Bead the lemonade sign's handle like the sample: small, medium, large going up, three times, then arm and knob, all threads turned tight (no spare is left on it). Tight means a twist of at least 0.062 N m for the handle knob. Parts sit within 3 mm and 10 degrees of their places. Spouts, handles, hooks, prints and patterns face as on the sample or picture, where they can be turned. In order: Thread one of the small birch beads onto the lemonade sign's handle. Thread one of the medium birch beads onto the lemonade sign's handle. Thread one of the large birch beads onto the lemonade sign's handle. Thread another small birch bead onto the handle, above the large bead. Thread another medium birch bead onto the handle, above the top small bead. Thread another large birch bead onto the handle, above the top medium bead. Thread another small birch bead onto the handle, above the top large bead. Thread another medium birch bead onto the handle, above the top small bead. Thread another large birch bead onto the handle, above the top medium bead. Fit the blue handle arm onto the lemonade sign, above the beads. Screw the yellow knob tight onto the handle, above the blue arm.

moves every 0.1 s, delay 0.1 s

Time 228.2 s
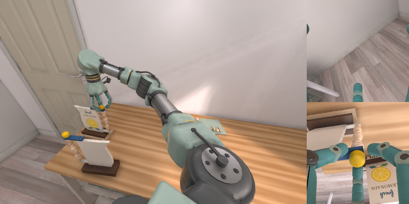C533 R430590377500600500570500428034t500475647i521513647m479512647e495554361 L358535175417525550551496586142t500582647i571459647m429459647e413582114 E444533

R501499500500432500500e498499499
R501499499500432500500
R502499500500433500500
R502498500500449500500
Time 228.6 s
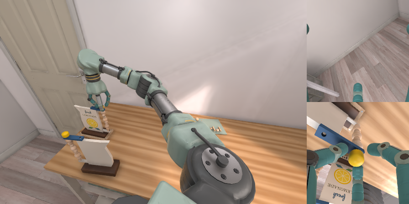C533 R429589377500600500600500508034t500475647i521513647m479512647e494554360 L358535175417525550551496586142t500582647i571459647m429459647e413582114 E444533

R501499500
R501500500500489500500
hold
hold
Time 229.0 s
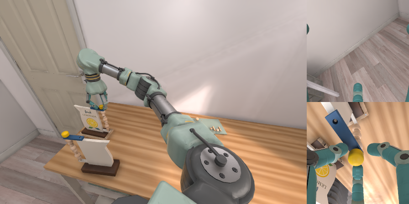C533 R429590377500600500594500533034t500475647i521513647m479512646e493556360 L358535175417525550551496586142t500582647i571459647m429459647e413582114 E444533

hold
R502498499500500500500t500506499i495497499m504498500
hold
Rt500506500i495497500m504498500
R501499500t500499500i496497500m504498500
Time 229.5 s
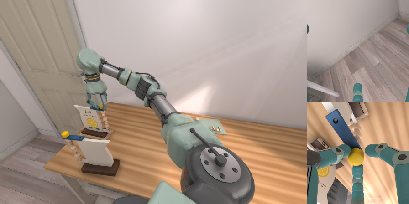C533 R430589377500600500594500533025t500479647i517510646m482510647e494555360 L358535175417525550551496586142t500582647i571459647m429459647e413582114 E444533

Rt500499500i496497500m504498500
Ri495497500m504498500
Ri495497500m500500499
Rt500503499i497498498m503498498
Rt500504499i496498497m505497498
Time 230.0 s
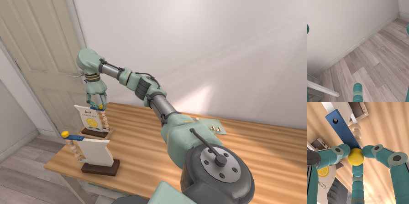C533 R429589377500600500594500533022t500478647i513508648m484509647e493555360 L358535175417525550551496586142t500582647i571459647m429459647e413582114 E444533

Rm505497498
R501498499500508500500
R502498499500527500500
R502498500500547500500
R502498500500560500500
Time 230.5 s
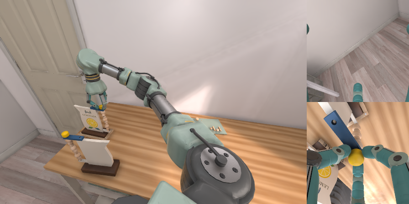C533 R429590377500600500598500517020t500480646i514507646m485510646e494554360 L358535175417525550551496586142t500582647i571459647m429459647e413582114 E444533

R501498500500565501500
R501499500501566501500
R501499500501567500500
R501499500500567500500i497500499m502494498
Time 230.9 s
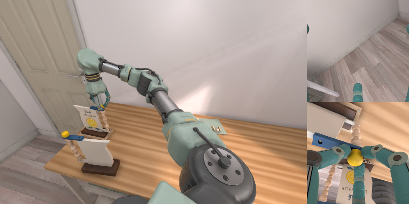C533 R429589377500600500585500447019t500479647i513507646m486511646e496548361 L358535175417525550551496586142t500582647i571459647m429459647e413582114 E444533

R501499500500567500500
R501499500500567501500
R502498500500566501500
R502498500500566500500
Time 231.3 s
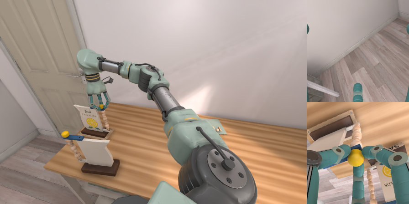C533 R429590377500600500524500403020t500479647i513508646m485509646e497543360 L358535175417525550551496586142t500582647i571459647m429459647e413582114 E444533

R502498500500567500500
R501499500501567500500
R501498500501567500500
R502499499500566500500
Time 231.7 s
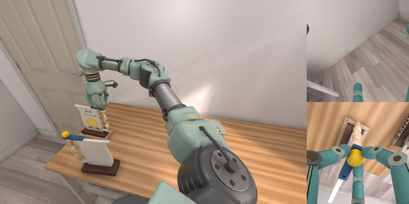C533 R429590377500600500451501413019t500479647i512508646m485510646e498538359 L358535175417525550551496586142t500582647i571459647m429459647e413582114 E444533

R502499500500567500500t500504498i500499500m502494498
R502498500500567501500
R502498500501567500500
R502498500501566500500
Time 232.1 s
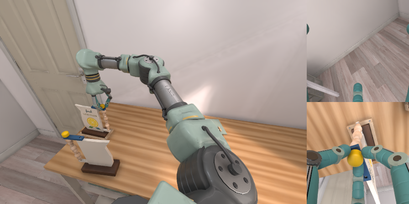C533 R429590377500600500407501462020t500479646i513507646m485510646e498535358 L358535175417525550551496586142t500582647i571459647m429459647e413582114 E444533

R502498500500566500500i497500499
R502499500500567501500m504496498
R502499500500559501500i494499498
R502499500500539500500t500501500i495499498m505497498
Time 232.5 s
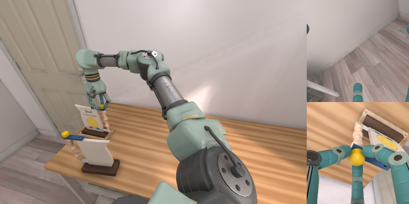C533 R429590377500600500411500545021t500481646i515508647m484508646e497529357 L358535175417525550551496586142t500582647i571459647m429459647e413582114 E444533

R502499500500520500500
hold
Ri494500498
hold
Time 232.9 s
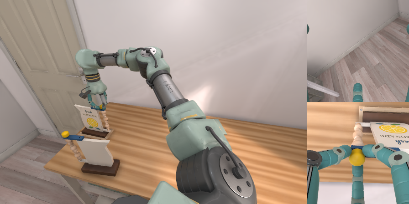C533 R429590377500600500425500566021t500480646i516507647m484509646e497528356 L358535175417525550551496586142t500582647i571459647m429459647e413582114 E444533

Rt500502499i492500497m505497498
R502498500500501500500t500504498i488498495m509495496
R502498500500504500500t500506497i486497494m510494495e497505501
R502498500500515500500t500505498e498505501
R502498500500529500500i487498495m510494495
R502498500501540500500i488499495e498503500
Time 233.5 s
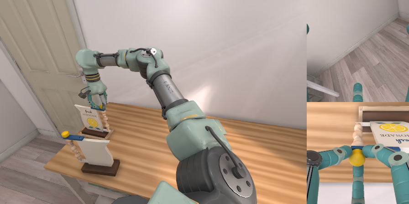C533 R430590377501600500431500573019t500482645i515507647m485510646e497528356 L358535175417525550551496586142t500582647i571459647m429459647e413582114 E444533

R502498499501545500500t500503499i489499496m508494496
R502498499501535501500i492497496m505494497
Rm503494498
Rt501505498i492495496m503492497
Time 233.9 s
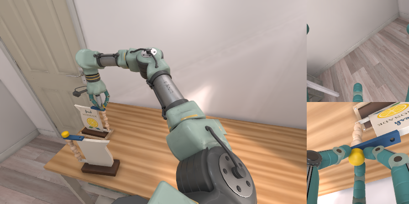C533 R430590377500600501470500595019t500480646i513510647m488511646e498528356 L358535175417525550551496586142t500582647i571459647m429459647e413582113 E444533

R502498500500502500500t501506498i491495496m504491497
Rt501507497i491495495m505491496
Rt501508497m505491496
Rt501508497i492496496
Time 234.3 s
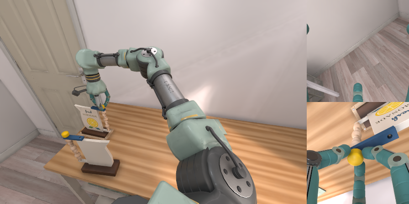C533 R430590377500600501473499596018t500479646i512508646m487511646e497528356 L358535175417525550551496586142t500582647i571459647m429459647e413582113 E444533

R502499499t500505498i496498498m503494498
Rt500501500i499500500m501499500
Rt500499500i501501500m499501500
Rt500497500i502501500m498501500
R502498500t500496500i503501500m496501500
R501496500t500494500i508504500m492503500
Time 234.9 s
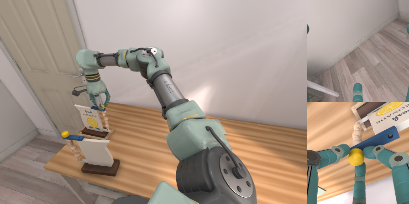C533 R430590377500600501473499596023t500477647i514510647m486512646e497528356 L358535175417525550551496586142t500582647i571459647m429459647e413582114 E444533

R501490500t500492500i513506499m489504500
R502482499t500495500i514506499
R504473498i508503500m494501500e499496498
R507467494i502500500m497500500e503493498
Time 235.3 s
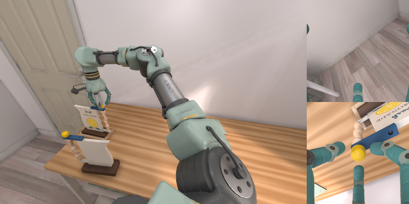C533 R430585377500600501473499596045t500470647i528516646m475516646e497526356 L358535175417525550551496586142t500582647i571459647m429459647e413582114 E444533

R511463489
R516462484i498499500
R518465483
R516472485
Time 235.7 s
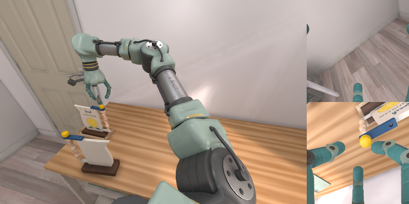C533 R433574373500600501473499596045t500470647i527515646m474515646e500522355 L358534175417525550551496586142t500582647i571459647m429459647e413581114 E444533

R512480489
R507489494
hold
hold
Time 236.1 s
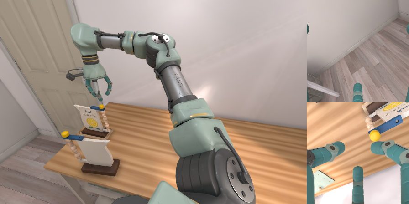C533 R436568370500600501473499596044t500470647i526515646m474515646e505518354 L358534175417525550551496586142t500582647i571459647m429459647e413581114 E444533

hold
hold
hold
hold
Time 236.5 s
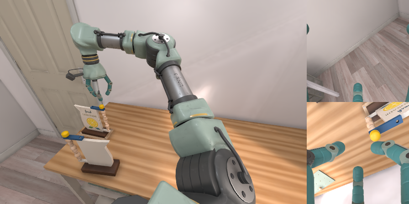C533 R436568370500600501473499596044t500470647i526515646m474515646e505517354 L358534175417525550551496586142t500582647i571459647m429459647e413581114 E444533

hold
hold
hold
hold
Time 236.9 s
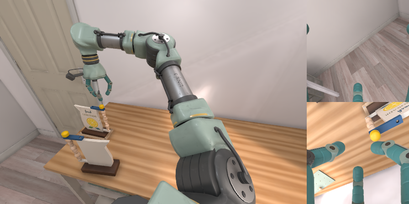C533 R436568370500600501473499596044t500470647i526515646m474515646e505517354 L358534175417525550551496586142t500582647i571459647m429459647e413581114 E444533

done
